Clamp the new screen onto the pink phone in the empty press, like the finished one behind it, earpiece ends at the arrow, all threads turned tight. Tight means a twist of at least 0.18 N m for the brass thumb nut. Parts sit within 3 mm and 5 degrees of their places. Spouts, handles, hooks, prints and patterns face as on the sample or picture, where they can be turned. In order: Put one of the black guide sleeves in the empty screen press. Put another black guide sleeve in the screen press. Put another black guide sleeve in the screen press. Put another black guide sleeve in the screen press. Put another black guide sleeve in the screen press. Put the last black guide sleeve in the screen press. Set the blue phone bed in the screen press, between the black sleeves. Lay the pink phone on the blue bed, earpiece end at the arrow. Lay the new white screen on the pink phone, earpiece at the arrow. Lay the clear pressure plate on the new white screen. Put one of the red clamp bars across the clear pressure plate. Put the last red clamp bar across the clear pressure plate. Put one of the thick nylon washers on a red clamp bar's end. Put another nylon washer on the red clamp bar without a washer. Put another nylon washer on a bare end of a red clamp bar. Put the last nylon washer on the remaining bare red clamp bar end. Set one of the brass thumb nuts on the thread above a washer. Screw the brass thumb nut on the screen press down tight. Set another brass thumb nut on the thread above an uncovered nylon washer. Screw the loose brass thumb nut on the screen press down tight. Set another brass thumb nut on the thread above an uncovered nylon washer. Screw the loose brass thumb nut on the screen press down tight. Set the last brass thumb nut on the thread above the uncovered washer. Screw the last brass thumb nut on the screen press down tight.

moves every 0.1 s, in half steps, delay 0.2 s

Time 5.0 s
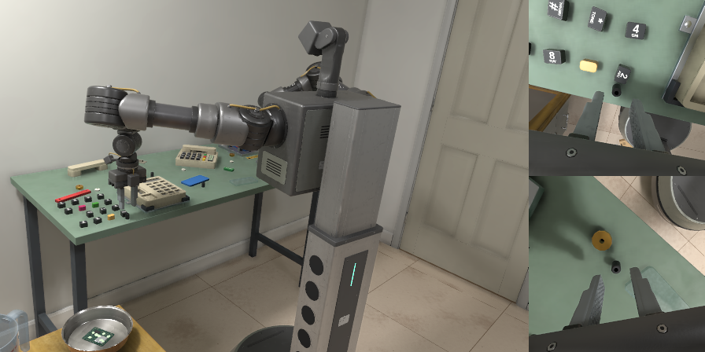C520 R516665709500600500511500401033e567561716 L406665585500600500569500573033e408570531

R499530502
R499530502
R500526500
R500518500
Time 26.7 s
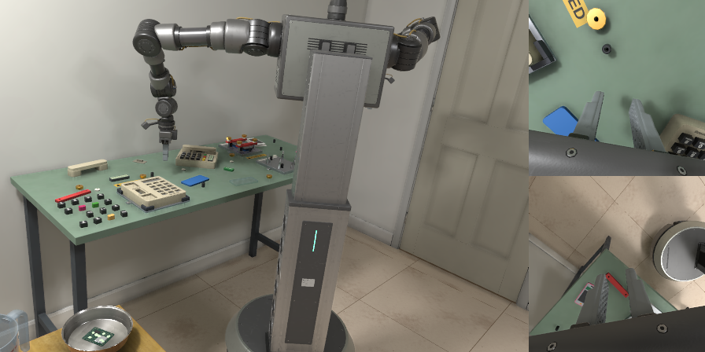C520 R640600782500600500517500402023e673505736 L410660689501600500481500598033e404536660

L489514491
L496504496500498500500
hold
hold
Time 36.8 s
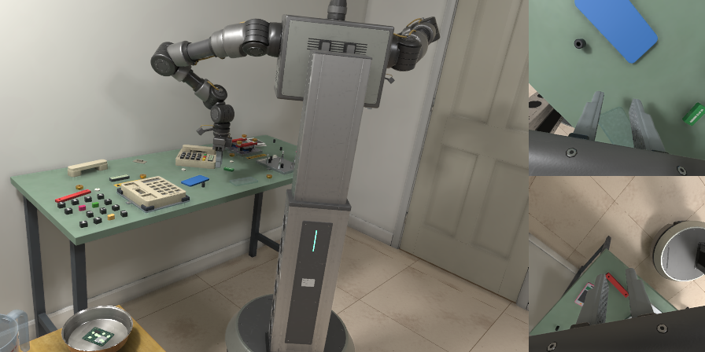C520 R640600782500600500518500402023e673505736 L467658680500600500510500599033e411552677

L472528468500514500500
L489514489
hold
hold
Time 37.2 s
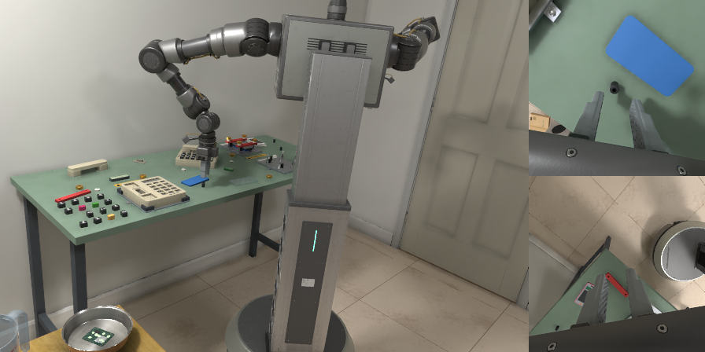C520 R640599782500600500517500402023e673505736 L458665669499600500524500597033e409551668

hold
hold
L500510500
L500520500
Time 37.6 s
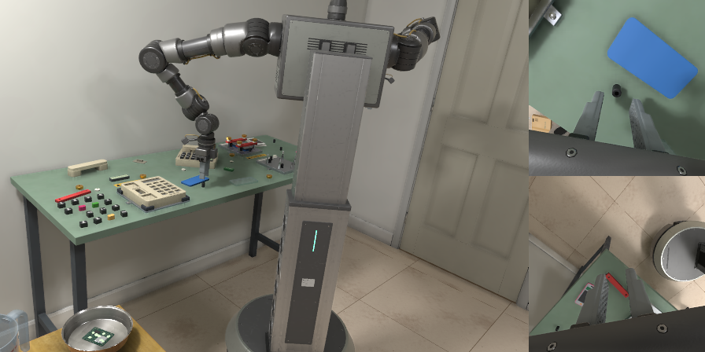C520 R640600782500600500517500402023e673505736 L458665669500600500524500597033e409551668

L500528500
L500530500
L500528500
L500526500
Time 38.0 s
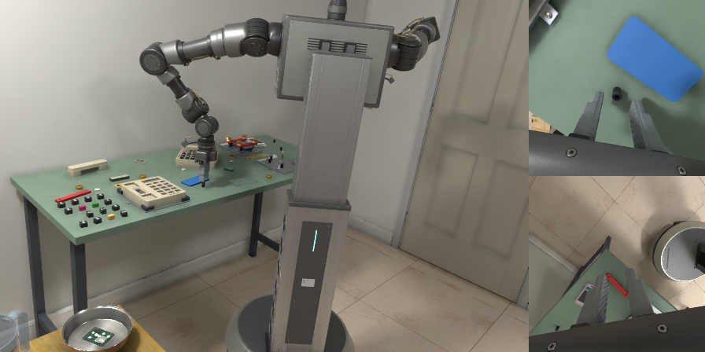C520 R640600782500600500518500402023e673505736 L458669669500600500524500597033e410555669

L500518500
L500512500500500500475
L500506500
hold
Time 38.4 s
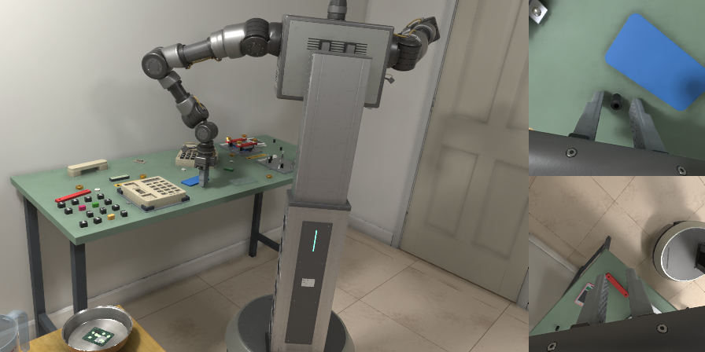C520 R640600782500600500518500402023e673505736 L458674669500600500524500597033e411558670

hold
hold
hold
L500500498500500500495
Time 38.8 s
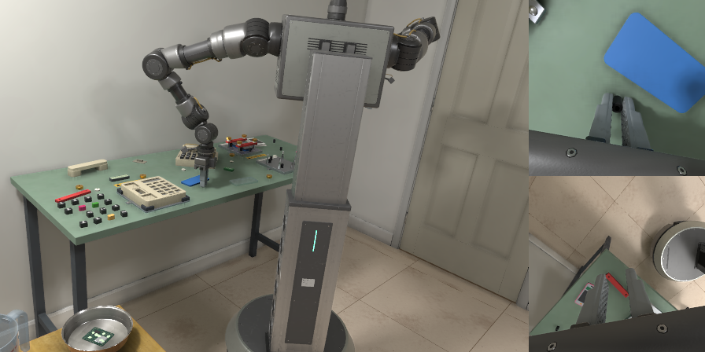C520 R640600782500600500517500402023e673505736 L458674669500600500524500597012e411558670

hold
hold
L500500500
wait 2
L500494500
L502482502
L513456511
L530434524
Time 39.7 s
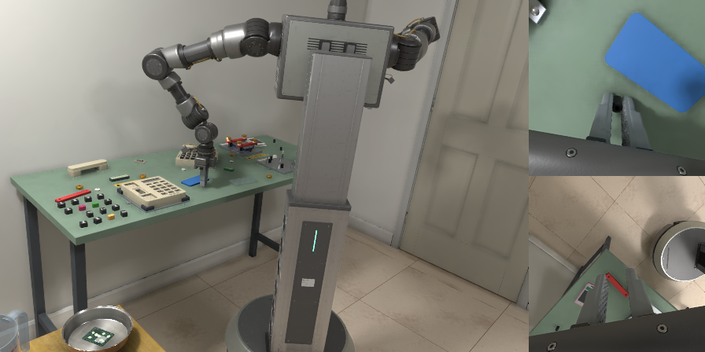C520 R640600782500600500518500402023e673505736 L458673669500600500524500597012e411557670

L561422546e508488553
L587426568e534512607
L604448584500502500500e569534653
L610472592
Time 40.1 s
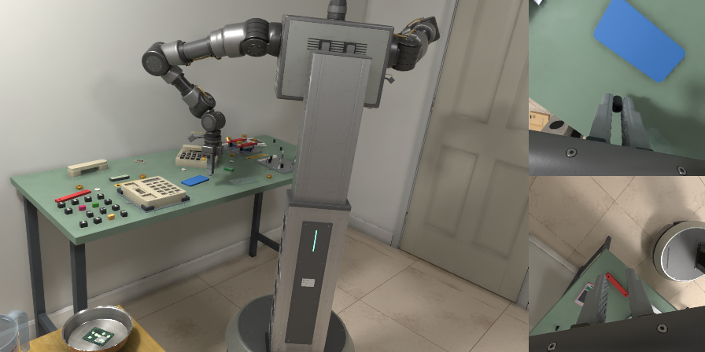C520 R640599782500600500517500402023e673505736 L469659677501600500524500597012e413555679

L612488592
L614496592
L612500588
L614500588e632504610
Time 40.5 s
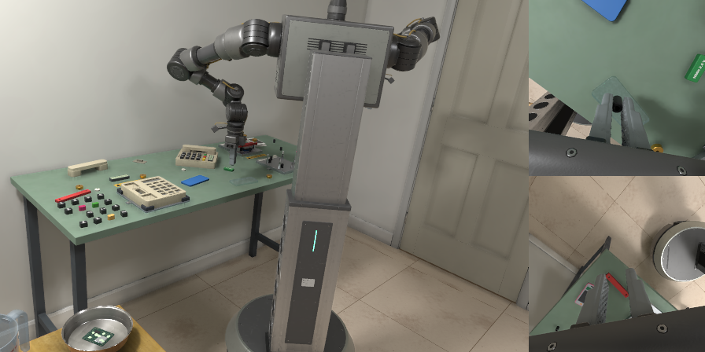C520 R640600783500600500518500402023e673505736 L491655695501600500525500597012e434562710

L614498588500502500500
L612498588
L612500588
L612500588
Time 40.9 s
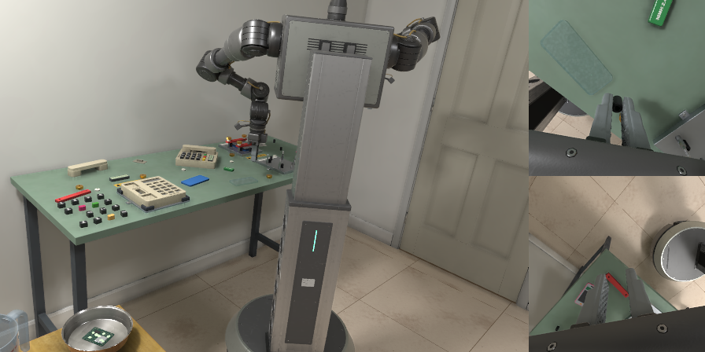C520 R640600782500600500518500402023e673505736 L513655713500600499525500597012e459562729

L614498588502502500500
L614500588e614490532
L610506586e613492524
L601516579e605498514
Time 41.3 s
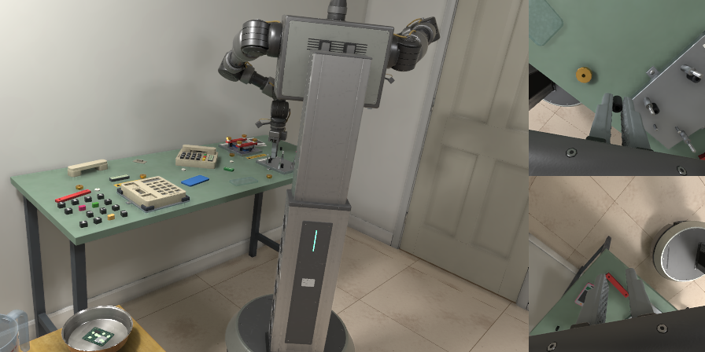C520 R640600782500600500518500402023e673505736 L535655730500600500526500597012e481561737

L576536560
L549552540
L521550518
L504534506
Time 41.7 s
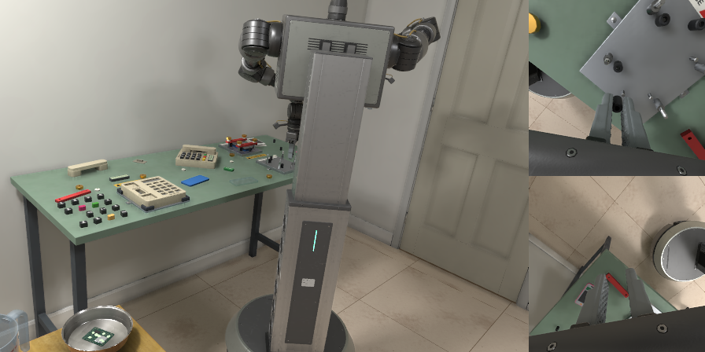C520 R641600782500600500517500402023e673505736 L552662743500600499526501596012e499563738

L498516500
hold
hold
hold
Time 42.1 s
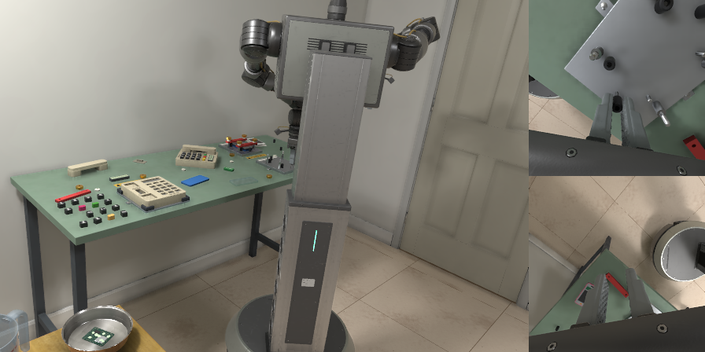C520 R640600782500600500518500402023e673505736 L553666744500600500526500597012e501566737

L498502500
L498506500
L498508498
L500508498
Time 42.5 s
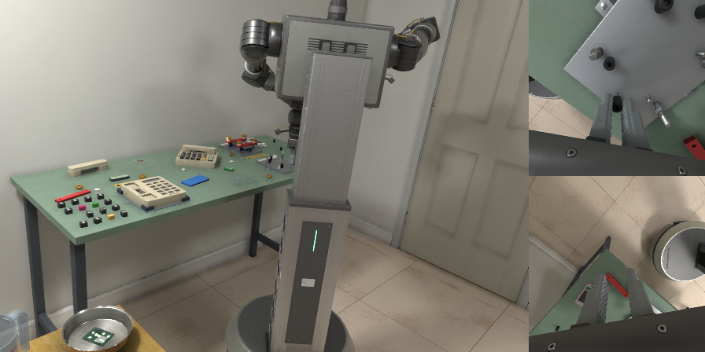C520 R641600782500600500517500402023e673505736 L552667744500600500526500597012e501566737

L500510500
L500510500
L500512500
L500510500
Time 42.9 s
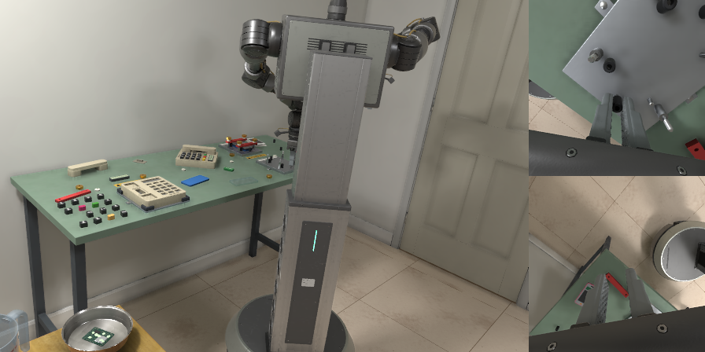C520 R641600782500600500518500402023e673505736 L552668744500600500526500597012e501567736

L500510500
L500510500
L500508500
L500504500
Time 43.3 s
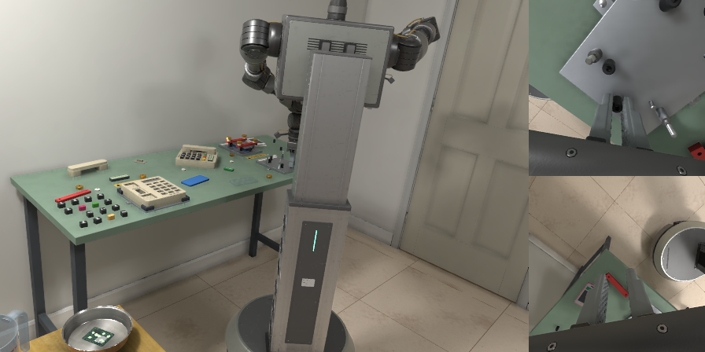C520 R640600782500600500518500402023e673505736 L552671744500600500526500597012e502569735

hold
hold
L500502500500500500511
hold
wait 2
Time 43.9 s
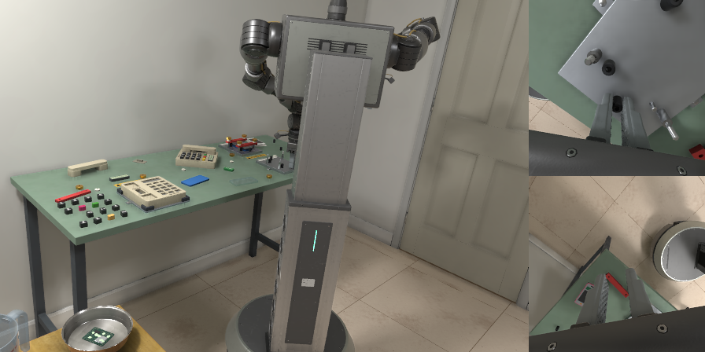C520 R640600782500600500518500402023e673505736 L553671744500600500526500597013e502569735

hold
hold
R507506492500502500500 L498492500
R515516481500504500500 L496480500500502500500
R539542457500508500500 L488452499500506500500
